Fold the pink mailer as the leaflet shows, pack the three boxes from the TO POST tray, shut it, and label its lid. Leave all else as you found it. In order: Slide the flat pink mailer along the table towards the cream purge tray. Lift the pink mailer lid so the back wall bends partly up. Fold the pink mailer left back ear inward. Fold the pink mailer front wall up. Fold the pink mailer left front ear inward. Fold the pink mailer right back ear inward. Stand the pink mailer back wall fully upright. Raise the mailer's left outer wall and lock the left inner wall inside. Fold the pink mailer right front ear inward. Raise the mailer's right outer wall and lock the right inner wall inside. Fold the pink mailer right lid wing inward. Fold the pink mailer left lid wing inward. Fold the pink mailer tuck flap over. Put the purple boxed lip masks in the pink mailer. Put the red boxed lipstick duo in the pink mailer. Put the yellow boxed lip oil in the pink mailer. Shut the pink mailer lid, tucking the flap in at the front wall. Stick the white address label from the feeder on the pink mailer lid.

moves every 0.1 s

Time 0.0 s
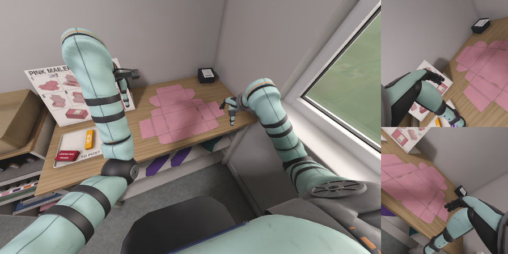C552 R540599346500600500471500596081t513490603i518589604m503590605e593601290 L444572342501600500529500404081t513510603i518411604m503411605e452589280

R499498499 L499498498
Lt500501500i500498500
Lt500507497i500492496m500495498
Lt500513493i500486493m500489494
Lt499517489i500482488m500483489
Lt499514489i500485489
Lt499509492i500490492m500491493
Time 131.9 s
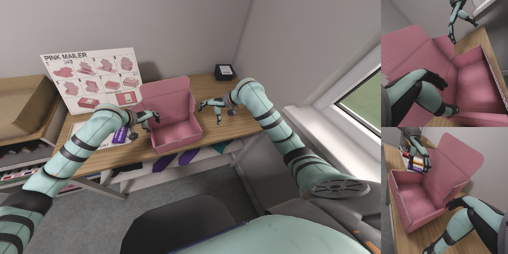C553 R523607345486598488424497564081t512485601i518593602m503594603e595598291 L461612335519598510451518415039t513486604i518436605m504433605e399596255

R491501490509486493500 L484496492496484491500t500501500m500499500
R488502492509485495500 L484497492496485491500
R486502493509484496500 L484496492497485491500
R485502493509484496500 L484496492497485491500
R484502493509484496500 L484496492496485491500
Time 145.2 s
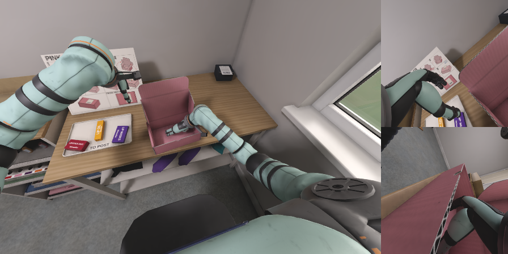C553 R487639345487593534405498470081t506485600i515595601m503594603e566611292 L444575343504599510538507408056t513495605i517426605m504426605e396561276

Rt506504502i503496502
Rt506503501m501499500 L500500501
Ri503497501
Rt506502501
Ri503497501 L508499504500500501500t500496500i500505500m500505500
Rt506505503i503495503 L523500510500499503500
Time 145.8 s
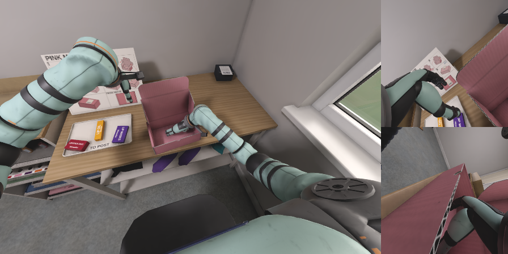C553 R487639345487593534405498470081t506485600i515595600m503594602e566611292 L447576344503600510538508408053t513494605i517429605m504428606e397561277

Rt506509503i503492503m500497501 L534500515500499505500t500496500i500505500m500505500
Rt506514505i503490504m500495502 L537500516501500505500t500496500i500505500m500505500
Rt506511504i503492503m500497501 L529501511502500504500t500496500i500505500m500505500
Rt506508503i503493503 L514500505505500504500t500496500i500505500m500506500
Rt506506503i503494503m501498501 L504500501507500503500t500496500i500505500m500506500
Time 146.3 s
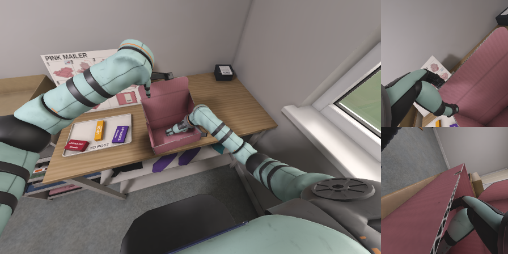C553 R487639344487593534405498470081t506485600i515595601m503594603e566611291 L461576350494599515538516409039t513488605i517436605m504436606e411558285

Rt506505502i503495502 L501501500507500502500t500496500i500505500m500506500
Rt506504502i503496502m500499501 L501501500506500502500t500496500i500505500m500506500
Rt506503501i503497501 L502500500506500502500t500495500i500505500m500506500
Rt506502501 L502500500507500503500t500495500i500505500m500506500
Rm501500500 L502501500507500503500t500495500i500505500m500506500
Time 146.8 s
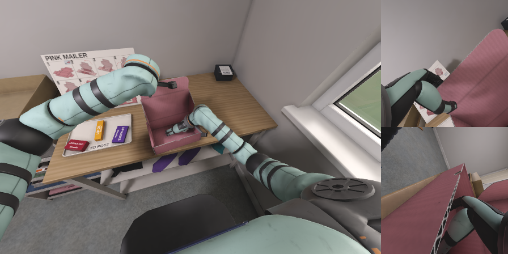C553 R487639345487593534405498470081t506485600i515595601m503594603e566611292 L462576350489596527537529412025t513482605i517444605m504446606e411560285

L502501501507500503500t500495500i500505500m500506500
Rt506505503i503495503m501498501 L502501501506500503500t500494500i500505500m500506500
Rt506508503i503493503 L502501500505500502500t500494500i500505500m500506500
Rm500497501 Lt500494500i500506500m500506500
Rt506506503i503494502m500498501 L500500499504500502500t500494500i500506500m500506500
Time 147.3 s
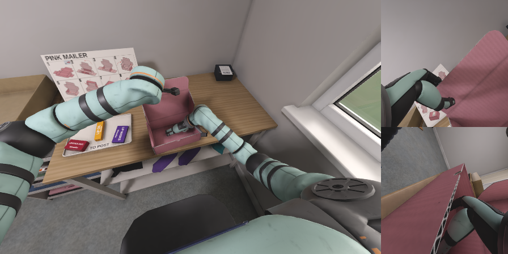C553 R487639345487593534405498470081t506485600i515595601m503594603e566611292 L463577351485592536536539415008t513474605i517452606m504454606e411562285

Rt506505502i503495502 L501501497510500504500t500494500i500506500
Rt506504502i503496502m501499501 L502501495515500506500t500494499i500506499m500503499
Rt506503502 L502502494516500507500t500497500i500503500
Ri503497502 L502503494517500507500t501486495i500508496m500505497
Rt506502501m501500500 L502504495517500507500t503474488i499516492m500508495
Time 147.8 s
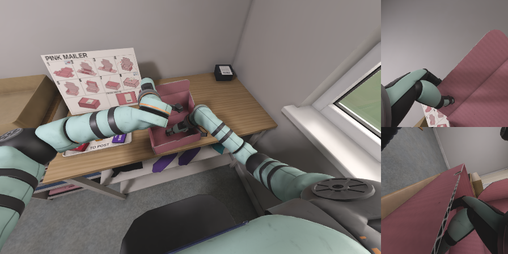C553 R487639345487593534405498470081t506485601i515595601m503594603e566611292 L464577348475576561530566430000t513471605i518458605m503458605e410567283

Ri503497501 L502505496516500507500t504466482i498521488m501511494e500506498
L502504496517500507500i498517490m501511493e501505499
Rt507501501 L501505495517500508500i499517491e502507499
Rt507502502 L502507495517500508500e503509498
Rt506506503i503494503m501498501 L503510494516500507500m501512493e505511498
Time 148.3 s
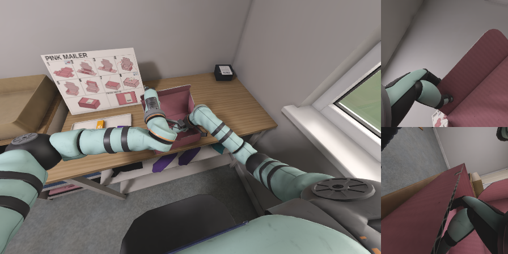C553 R487639345487593534405498470081t506485600i515595601m503594603e566611292 L465579345466549580519587455000t513468604i517458604m504458605e411571282

Rt506509503i503493503m500497501 L503515493515500506500e506516496
Rt506508503 L502520495513500505500e506521493
Rt507506503i503494503m501498501 L500524499510500505500t504473485i499520489m502515491e505522492
Rt507505502i503495502 L499522502505500503500t504474485m503513493e504517494
Rm501499501 L498513504501500501500e502509497
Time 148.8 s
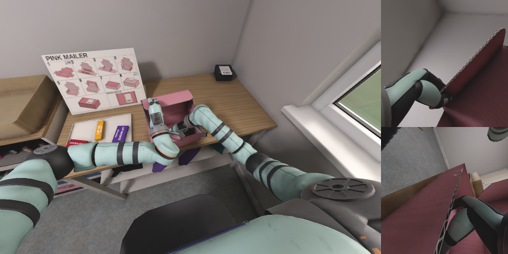C553 R486639345487593534405498470081t506485600i514595601m502594603e565611292 L466586343463529588512596473000t513466603i517457605m501455606e413580280

Rt507503502i504496502 L498508504e501503498
hold
Rt507504502
Rt507503502 L499508503t502485494i500511496m503508497
Ri503497501m501499500 L500512501t499500500i500501500m500501500
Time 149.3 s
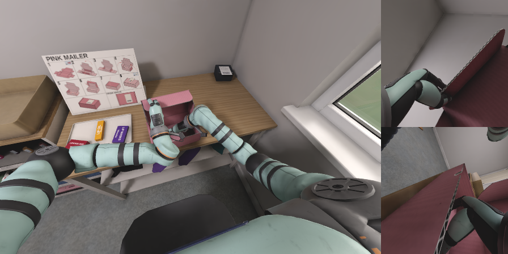C553 R486639345487593534405498470081t506485600i514595601m502594603e565611292 L466587343463528589511596474000t512466603i517455606m501454607e414581280

Rt507502501 L501514500t500501500i500499500m500499500
Rm501500500 L502514501t500502500i499501499
Rt507502501 L501514501497499498500t500502500i499503498m500503498
Rt507505503i503495503m501499501 L501514501496500498500t500502500i500504498m501504497
Rt507509503i503492503m501497501 L500515501496500499500t500508500i501500497m502499496
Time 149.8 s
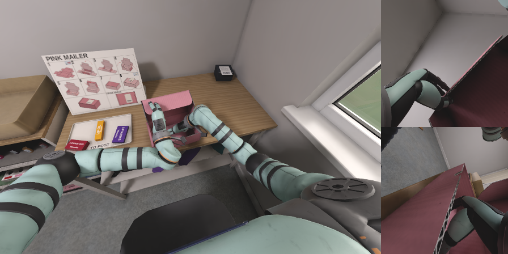C553 R487639345487593534405498470081t506485600i514595601m502594603e565611292 L467592341463530588512595472017t512472604i516444607m498441609e415585278

Rt507512504i503490504m501496501 L499515502496500499500t501514500i501495497m503495496
Rt507509503i503492503m501497501 L499517503494500497500t501521499i502490496m504493494
Rt507508503i503493503 L499518502490500496500t501516500i501489497m504492495e500511494
Rt507507503i503494503m501498501 L498518503487500495500t500506500i501492498m504496496e499508494
L497517506487500494500t500499500i501497499m504500498e499502498
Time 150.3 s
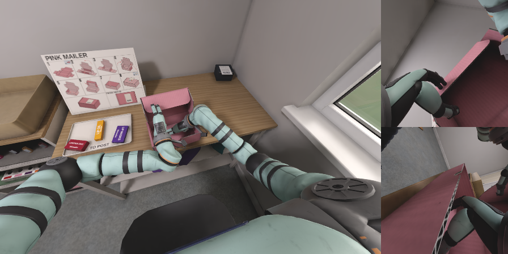C553 R487639345487593534405498470081t506485600i514595601m503594603e566611292 L467601341466545583517590459050t513491604i518428603m504428602e416589275

Rt507506503 L498508505493500497500i501501500m503503500
Rt507505503i503495502 L500495499504500502500t500498500i500503501m502503501
Rt507504502i503496502m501499501 L500485497511499505500i500504502m501504502
Rt507503501m501499500 L500481499512499505500i499504502
Rt507502501i503497501m501500500 L499479502509500504500m501503502
